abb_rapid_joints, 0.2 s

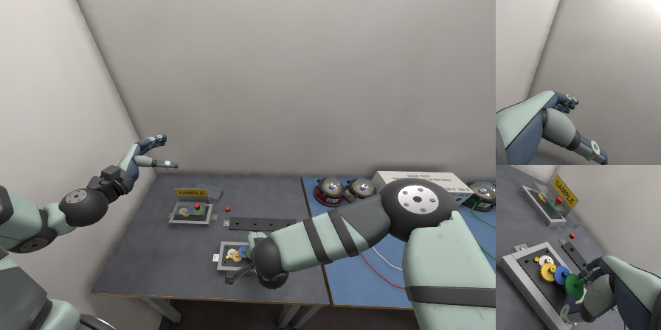R joints 109 -6 66 120 64 36 15, 378 84 51, 3 9 -100, 93 36 6, 20, tips 13 16 91, 14 61 92, 5 37 56, -8 35 50. L joints 170 29 -55 143 -78 25 -12, 445 332 336, 75 -62 -22, -66 -70 -26, 81, tips 13 10 103, 18 -89 104, 3 -89 105, -11 -90 102. Torso joints 688. Base. Camera 134 26 629, 72 21 -66, 28 -96 0
T_ROB_R: MoveAbsJ [109.3,-5.9,66.2,120.3,64.0,36.2,15.3], vmax, fine, tool0;
T_ROB_R: g_MoveTo 20.5;
T_ROB_R: Set_thumb [13.3,16.0,90.7];
T_ROB_R: Set_index [14.2,61.1,91.5];
T_ROB_R: Set_middle [5.4,37.0,56.0];
T_ROB_R: Set_ring [-8.2,34.9,50.0];
T_ROB_L: MoveAbsJ [169.7,29.0,-54.6,143.1,-78.0,25.3,-11.9], vmax, fine, tool0;
T_ROB_L: g_MoveTo 80.6;
T_ROB_L: Set_thumb [12.6,10.3,103.3];
T_ROB_L: Set_index [17.8,-89.0,104.3];
T_ROB_L: Set_middle [3.3,-89.5,105.3];
T_ROB_L: Set_ring [-10.6,-90.1,102.1];
Set_torso [687.7];
Set_base [0.0,0.0,0.0];

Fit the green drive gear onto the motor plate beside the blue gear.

T_ROB_R: MoveAbsJ [108.4,-6.2,65.2,119.8,63.3,37.2,14.9], vmax, fine, tool0;
T_ROB_R: g_MoveTo 16.8;
T_ROB_R: Set_thumb [13.0,17.8,90.1];
T_ROB_R: Set_index [14.7,57.3,90.4];
T_ROB_R: Set_middle [5.4,37.0,55.9];
T_ROB_R: Set_ring [-8.2,34.9,49.9];
T_ROB_L: MoveAbsJ [169.7,29.0,-54.5,143.1,-77.9,25.4,-11.9], vmax, fine, tool0;
